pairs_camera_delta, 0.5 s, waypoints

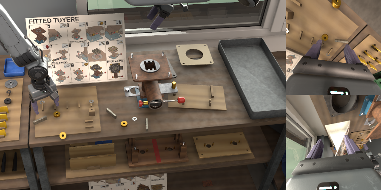R 41 -327 1855, -53 66 53, 16 69 -71, 70. L -382 44 1648, -3 68 73, -86 36 -37, 74. Base. Camera 2075, 4 -72 -69

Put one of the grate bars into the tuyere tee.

R: position x=+0 y=+0 z=+0 | L: position x=-31 y=+22 z=+0 rotation rx=-2.9 ry=-5.7 rz=-5.2 | base forward=+0 left=+0 turn_left=+0.0
